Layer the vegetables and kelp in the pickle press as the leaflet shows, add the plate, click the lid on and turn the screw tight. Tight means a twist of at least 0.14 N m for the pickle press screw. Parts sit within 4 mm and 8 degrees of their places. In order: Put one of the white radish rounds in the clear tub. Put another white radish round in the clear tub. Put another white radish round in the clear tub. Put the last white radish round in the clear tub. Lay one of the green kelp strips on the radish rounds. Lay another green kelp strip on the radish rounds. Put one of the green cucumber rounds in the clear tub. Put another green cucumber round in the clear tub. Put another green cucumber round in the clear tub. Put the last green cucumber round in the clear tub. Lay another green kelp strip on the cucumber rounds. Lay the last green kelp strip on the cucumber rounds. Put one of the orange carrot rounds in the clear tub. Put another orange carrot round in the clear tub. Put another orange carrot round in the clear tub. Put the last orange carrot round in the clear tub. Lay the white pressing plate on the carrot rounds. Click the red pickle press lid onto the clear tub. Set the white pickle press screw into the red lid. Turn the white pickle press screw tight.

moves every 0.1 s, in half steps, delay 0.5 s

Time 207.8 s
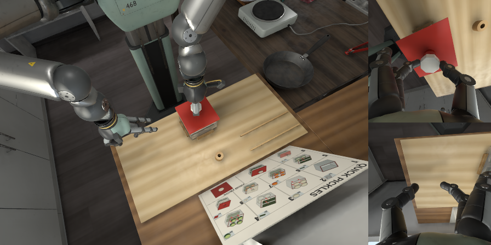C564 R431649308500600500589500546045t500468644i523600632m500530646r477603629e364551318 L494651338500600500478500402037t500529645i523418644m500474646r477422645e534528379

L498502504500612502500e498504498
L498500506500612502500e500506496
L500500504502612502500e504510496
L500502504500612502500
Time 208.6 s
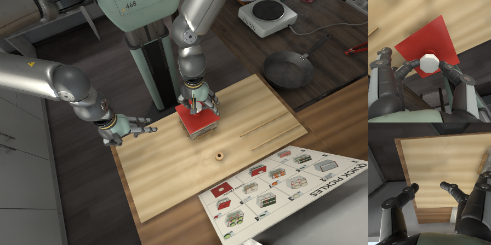C564 R431649308500600500589500546045t500468644i523600632m500530646r477603629e364551318 L493651338500600500406500534037t500528645i523418644m500473646r477422645e534529379

Lt500501500m500499500
hold
Lt500503500m500497500
Lt500505500i500493496m500495500r500492496
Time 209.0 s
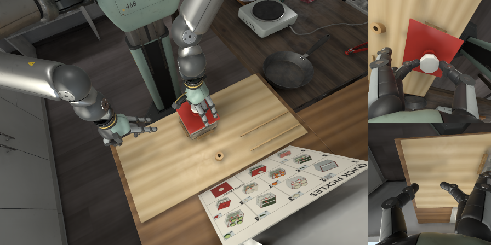C564 R430649308500600500589500546045t500468644i523600632m500530646r477603629e364551318 L493651338499600500434500575039t500529645i523418644m500472647r477422645e532527380

Lt500506500i500488493m500496500r500486492
Lt500504500i500485490r500483489
L500498504500492500500t500501500i500487490r500485489
L500498504500454498500i500492493r500489491
L502498504500412498500i500493494r500493494
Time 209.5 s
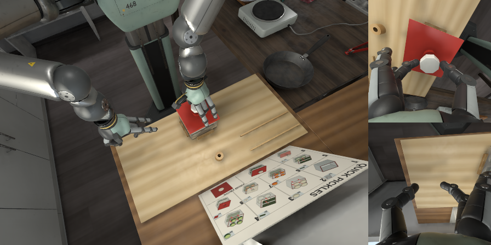C564 R431649308500600500589500546045t500468644i523600632m500530646r477603629e364551318 L493652338499600500433500575045t500532645i523417644m500469647r477420645e533527380

L502498502500392498500r500496497
L502500502500390498500i500494495
L502498504500388498500r500499499
L500498504500388498500i500496496
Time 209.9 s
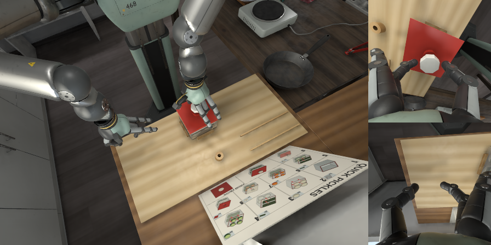C564 R431649308500600500589500546045t500468644i523600632m500530646r477603629e364551318 L493651338500600500423500564050t500535645i523405635m500467646r477402633e533528379

L500498504500388498500e518524498
L500498504500390498500
L500498504500390498500r500499500
L500500504500388498500i500498498
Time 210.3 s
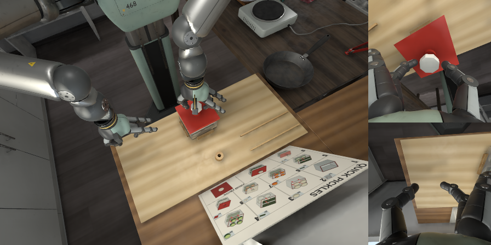C564 R431649308500600500589500546045t500468644i523600632m500530646r477603629e364551318 L494652338500600500401500487050t500535645i523400631m500467646r477398630e540534379

L500500502498388498500
L500498502498388498500e512526497
L500498504500388500500i500498498
L500498502500390500500
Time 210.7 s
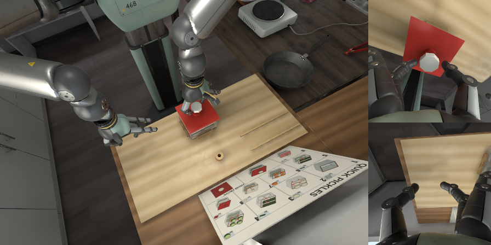C564 R431649308500600500589500546045t500468644i523600632m500530646r477603629e364551318 L493651339500600501444500417050t500535645i523401632m500467646r477398629e544540378

L502500502500388498500e506526497
L500498502502388498500i500497498
L498498502500388498500e496502498
L500500502500388498500i500496497
